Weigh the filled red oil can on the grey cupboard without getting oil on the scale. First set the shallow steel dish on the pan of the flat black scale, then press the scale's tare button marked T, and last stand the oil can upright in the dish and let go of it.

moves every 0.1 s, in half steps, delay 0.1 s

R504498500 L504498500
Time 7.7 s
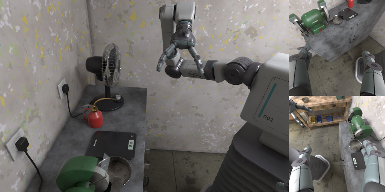C533 R534567396489567427401500515126t500425646i512574647m488574647e550606489 L584606299432566533557519580126t500575645i512426647m488426647e696625263

R500504498500504498500t500506500i500494500m500494500
R497516494501510494500t500512500i500489500m500489500
R489532487502520486500t500511500i500489500m500489500
R482550482502530480500t500509499i500490499m500490499
R476566477501540476500t500507500i500489500m500489500
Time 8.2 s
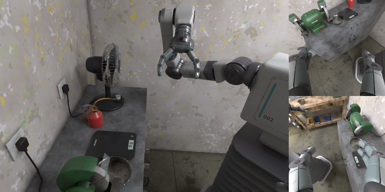C533 R532572395486569429403507525108t500437646i512562647m488562647e551608489 L584607300432566533557519580126t500575645i512426647m488426647e696625263

R473574475499546474500t500506500i500489500m500489500
R471580473499550472500t500506500i500488500m500488500
R471582473499550472500t500506500i500489500m500489500
R471582473497550472500t500507500i500489500m500489500
R469582472495552473500t500508500i500488500m500488500
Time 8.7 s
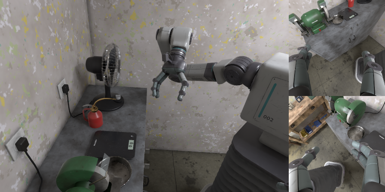C533 R523592388476573436426528561081t500447646i512545647m488545647e556614490 L584607299432566533557519580126t500575645i512426647m488426647e696625263

R469582472493552475500t500509500i500488500m500488500e515506510
R471580473492552477500t500509500i500488500m500488500
R471580473492552477500t500509500i500488500m500488500
R469582472490554477500t500509500i500495500m500495500
R469582472488554479500t500512500i500495500m500495500
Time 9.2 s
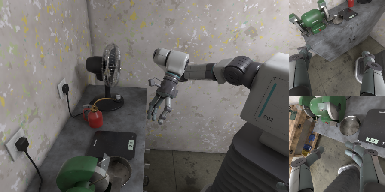C533 R514615381465576446468545583050t500460646i512528647m488528647e559616491 L584607299432566533557519580126t500575645i512426647m488426647e696625263

R469582472488554481500t500512500
R471578475488554483500t500501499
R471578475486554482500t500508498i500492498m500492498
R474570477484552484500t500504500i500499500m500499500
R476566479484554484500t500506499i500496499m500496499
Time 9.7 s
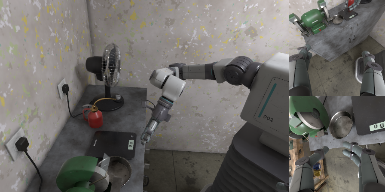C533 R505636374454578456518556581032t500472645i512521646m488521646e554613489 L584607299432566533557519580126t500575645i512426647m488426647e696625263

R478558483483554486500t500512497i500493498m500493498e492550459
R480554484481554488500t500501500i500503500m500503500
R483546486481550490500i500505501m500505501
R487538491481548490500
R489530493483544492500
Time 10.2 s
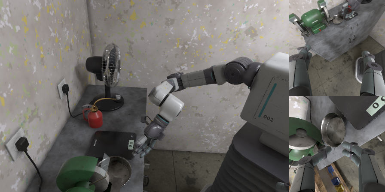C533 R499651370446577467556562554028t500477645i512522646m488522646e553625480 L584607299432566533557519580126t500575645i512426647m488426647e697625263

R490522495487536495500
R492516497490524497500
R496510498492518499500
R500504498496510500500
hold
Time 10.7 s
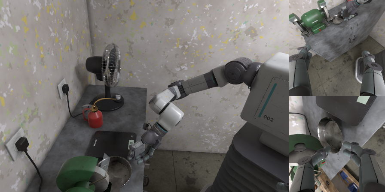C533 R497656369441576474570564531031t500476645i512524646m488524646e556634473 L584607299432566533557519580126t500575645i512426647m488426647e697625263

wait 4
R504494502
hold
hold
hold
R496508502t500502500i500497500m500497500
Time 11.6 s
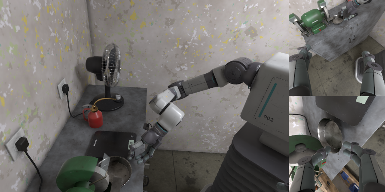C533 R497656369441577474570564531031t500476645i512524646m488524646e556635472 L584607299432566533557519580126t500575645i512426647m488426647e697625263

R488522503t500504500i500495500m500495500
R484538502
R484548502t500504500i500495500m500495500
R490546503t500504500i500495500m500495500
R494534503i500495500m500495500
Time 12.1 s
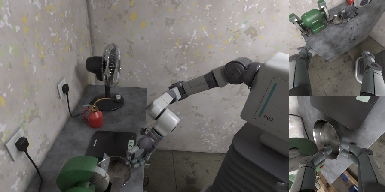C533 R493665369441577474570564531020t500480645i512518647m488518647e557636473 L584607299432566533557519580126t500575645i512426647m488426647e697625263

R498520502t500504500i500495500m500495500
R500508500t500504500i500495500m500495500
Ri500495500m500495500
R502498500t500504501i500495500m500495500
Rt500504501i500495500m500495500
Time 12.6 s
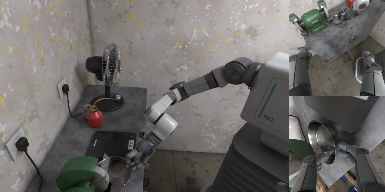C533 R493669369441577474570564531008t500486645i512511647m488511647e559637473 L584607299432566533557519580126t500575645i512426647m488426647e697625263

Rt500504500i500495500m500495500
Rt500506500i500495500m500495500
Rt500502499i500499499m500499499
Rt500511495i500493496m500492496
Rt500521488i500485492m500484491
Rt500527483i500481489m500479488
Rm500480489
Ri500481490m500480489
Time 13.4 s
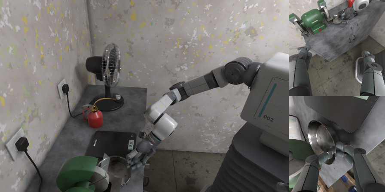C533 R493669369441577474570564531000t500491645i512505645m488506646e559637473 L584607299432566533557519580126t500575645i512426647m488426647e697625263

hold
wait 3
R502494500
hold
hold
R504494500
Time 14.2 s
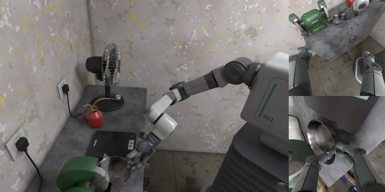C533 R492669369442577474570564531000t500492645i512505645m488506646e559637473 L584607299432566533557519580126t500575645i512426647m488426647e697625263

hold
R510490503
R523486507
R539470510498500504500
R551448516497500506500
R543434531497504506500
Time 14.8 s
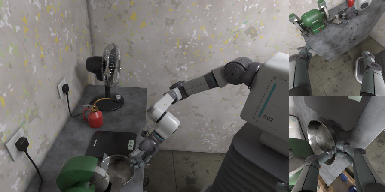C533 R496667370441577474570564531000t500492645i512505646m488506646e559636475 L584607299432566533557519580126t500575645i512426647m488426647e697625263

R522434557498512504500e512476538
R490450577500520504500e516476540
R458472588500526504500
R440490588500528502500
R439498582500528502500
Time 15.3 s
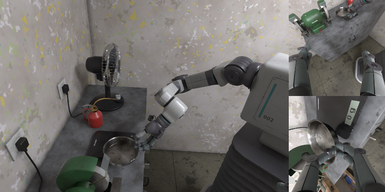C533 R498654385436575481571566522000t500492645i512505645m488506646e563630485 L584607299432566533557519580126t500575645i512426647m488426647e696625263

R448500573500522502500
R461504562500516502500
R475508548500510502500
R486508533
R496504518
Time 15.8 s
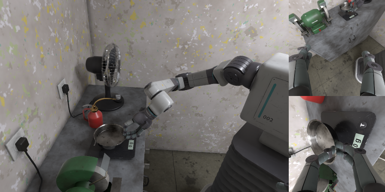C533 R485656403434575491574566509000t500492645i512505645m488506646e568629489 L584607300432566533557519580126t500575645i512426647m488426647e696625263

hold
hold
R502496500
R502496500500500504500
hold
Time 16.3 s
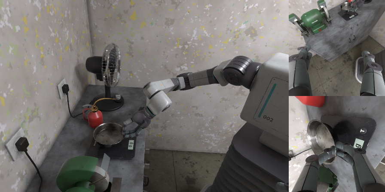C533 R484658405434575492574566509000t500492645i512505645m488506646e570629490 L584607299432566533557519580126t500575645i512426647m488426647e696625263

hold
R504502500500500498500
R504512500500500496500
R502520500501500494500
R502520500501500494500
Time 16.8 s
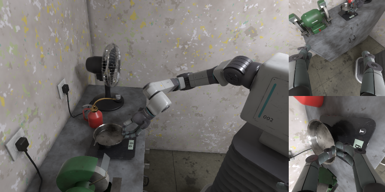C533 R484659405435576492575566509000t500492645i512505645m488506646e570629490 L584607299432566533557519580126t500575645i512426647m488426647e696625263

R502516500500500496500
R504512500500500496500
R504506500
hold
hold
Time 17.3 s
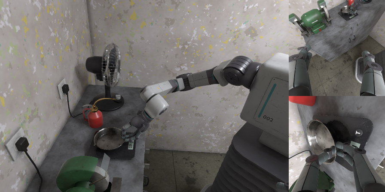C533 R484664405439579492578561509000t500492645i512505645m488506646e569630489 L584607299432566533557519580126t500575645i512426647m488426647e696625263

hold
R502496500500500500500t500513493i500490496m500489495
R502494500t500501500i500499500m500499500
Rt500499500i500501500m500501500
Rt500499500i500502500m500502500
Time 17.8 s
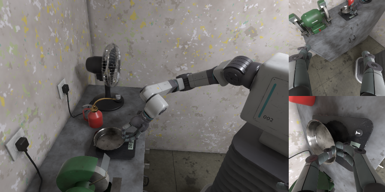C533 R484664405440579492579561510000t500491645i512505646m488506646e569630489 L584607299432566533557519580126t500575645i512426647m488426647e696625263

Rt500499499i500502499m500502499
Rt500498499i500502499m500502499
Rt500491500i500511500m500510500
Rt500486501i500516501m500515501
Rt500484501i500518501m500517501
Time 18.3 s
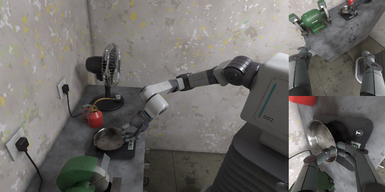C533 R484664405439579492578561509007t500487645i512510645m488511646e569630489 L584607299432566533557519580126t500575645i512426647m488426647e696625263

hold
hold
hold
hold
hold
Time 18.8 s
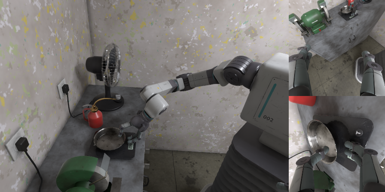C533 R484664405439579492578561509039t500471646i512528646m488528647e569630489 L584607299432566533557519580126t500575645i512426647m488426647e696625263

hold
R504494500
R504486500
R506472501
R510460501504494500500
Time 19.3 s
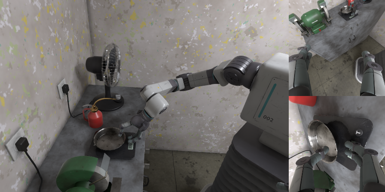C533 R484663405439579492578561509040t500471646i512528646m488528647e569629489 L584607299432566533557519580126t500575645i512426647m488426647e696625263

R514454503512484501500
R513462505520472502500
R511480505526462503500
R509492507528456501500
R509496507530454501500
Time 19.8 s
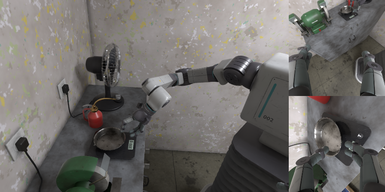C533 R487655406440579491573559535040t500471646i512528646m488528647e567623493 L584607299432566533557519580126t500575645i512426647m488426647e696625263

R509496507530452503500
R510496505530452505500
R509496507530454505500
R509496507530452503500
R509496507530452503500
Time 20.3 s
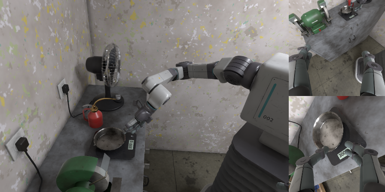C533 R488655408442580488548546575040t500471646i512528646m488528647e567614498 L584607299432566533557519580126t500575645i512426647m488426647e696625263

R509496507528452505500
R509496507528454505500
R509498507526458505500
R508502505521464506500
R506512503515470506500
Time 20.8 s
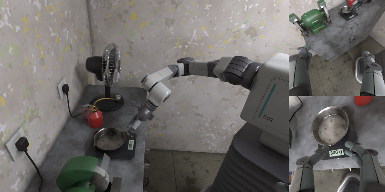C533 R490655409445582484511526596040t500471646i512528646m488528647e568609501 L584607299432566533557519580126t500575645i512426647m488426647e696625263

R506518503512480503500
R504520502506490501500e496488502
R504516500
hold
hold
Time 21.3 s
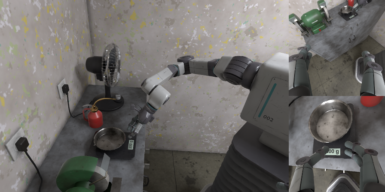C533 R491660409445582483499519598040t500471646i512528646m488528647e568607502 L584606300432566533557519580126t500575645i512426647m488426647e696625263

hold
R502496500
R502500500
R500506500
R500512500
R500518500
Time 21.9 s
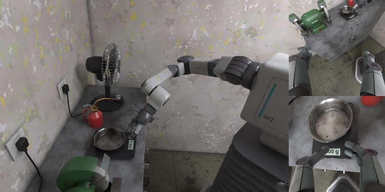C533 R490662409445582483499520598040t500471646i512528646m488528647e568607502 L584607299432566533557519580126t500575645i512426647m488426647e696625263

R502522500
R502518500
R502512498
R502506498
hold
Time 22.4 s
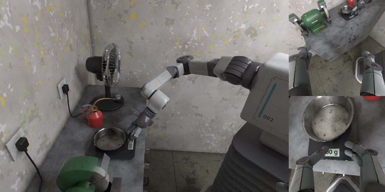C533 R490666409445582483499520598040t500471646i512528646m488528647e568607501 L584607299432566533557519580126t500575645i512426647m488426647e696625263

hold
R504494500
R504484500
R504470500
R502456500
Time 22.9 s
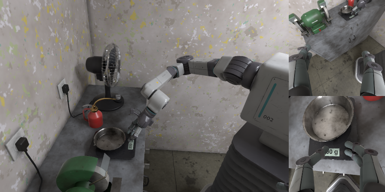C533 R490665409445582483499519598040t500471646i512528646m488528647e568607501 L584607299432566533557519580126t500575645i512426647m488426647e696625263

R502454500
R502458500
R504472500
R504484500
hold
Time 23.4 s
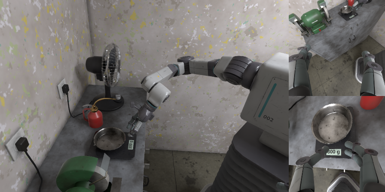C533 R490657409445582483499520598040t500471646i512528646m488528647e568608502 L584607299432566533557519580126t500575645i512426647m488426647e696625263

hold
hold
hold
hold
R502498498
hold
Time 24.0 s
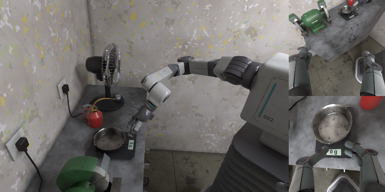C533 R490656409445582483499520598040t500471646i512528646m488528647e568608502 L584607299432566533557519580126t500575645i512426647m488426647e696625263

R502498500
hold
hold
R499482506499498506500t500498500i500503500m500503500
R494468515501496512500t500492500i500508500m500508500
R486452535502492520500t500487500i500513500m500514500
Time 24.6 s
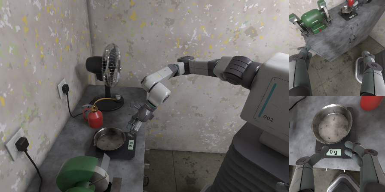C533 R490656410444581483498520598041t500470646i512529646m488528647e569608502 L584607299432566533557519580126t500575645i512426647m488426647e696625263

R476448556503488530500t500483500i500517500m500517500e570522522
R465460579502486536500t500482500i500518500m500518500e598540521
R457476596504488541500t500482500i500519500m500518500e612556508
R454494606506488541500t500482500i500518500m500518500e613564494 L502496500
R454506608506490539500t500482500i500518500m500517500e597546492
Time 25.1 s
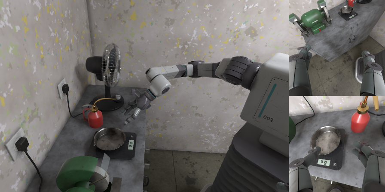C533 R482646425427565478484515597088t500447646i512552647m488552647e589617506 L584607300432566533557519580126t500575645i512426647m488426647e696625263

R455514600506490537500t500487500i500514500m500514500e574538488
R453518583506492535500t500492499m500509499
R454522555505494531500t500496499
R456524533503496525500i500501500
R466520514502498516500t500499500
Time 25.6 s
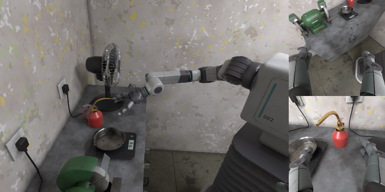C533 R469650448413541474473504596126t500428646i512572647m488571647e604623505 L584606299432566533557519580126t500575645i512426647m488426647e696625263

R478512502503500510500
R490504497501500506500
hold
hold
hold
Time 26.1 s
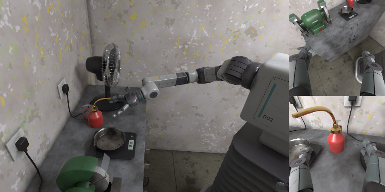C533 R463653449410534474472500596126t500427646i512572647m488572646e601624504 L584606299432566533557519580126t500575645i512426647m488426647e696625263

R487506495t500503500i500498500m500497500
R469516489t500508500i500492500m500491500
R448526480t500512500i500489500m500488500
R434532477t500510500i500489500m500488500
R430532476t500508500i500490500m500488500
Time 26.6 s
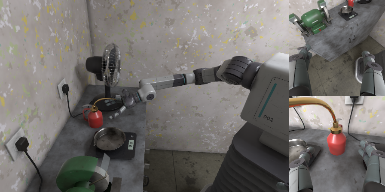C533 R457657447410534474472500596112t500435646i512564647m488563647e595626502 L584606299432566533557519580126t500575645i512426647m488426647e696625263

R436526479t500505500i500489500m500488500
R455516485t500505500i500489500m500488500
R473508491t500506499i500489499m500488500
R488502497t500507499i500489499m500488500
Rt500508500i500488500m500498500
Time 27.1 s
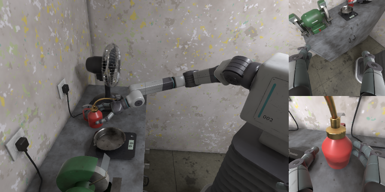C533 R442664442410534474472500596084t500445646i512548647m488545647e580627497 L584606299432566533557519580126t500575645i512426647m488426647e696625263

Rt500509500i500488500m500502500
Rt500509500i500500501
Rt500503500i500496500m500494500
Rt500514499i500485498m500484498
Rt500525497i500474495m500476496
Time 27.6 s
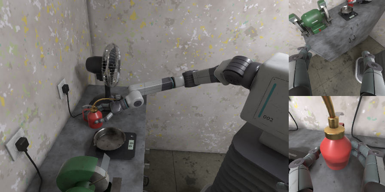C533 R442664442410534474472500596072t500453646i512542647m488543647e579627497 L584606299432566533557519580126t500575645i512426647m488426647e696625263

Rt500529495i500474494m500477496
Rt500532494i500473494m500476496
hold
R504492498
R504480498i500473494
R504464496
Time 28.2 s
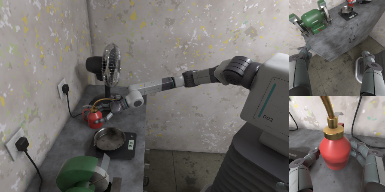C533 R442664442410534474472500596068t500453645i512539647m488539646e579627497 L584606299432566533557519580126t500575645i512426647m488426647e696625263

R507438493
R511420489
R521410476500498500500
R531414459500494500500
R545436436500490500500e506500501
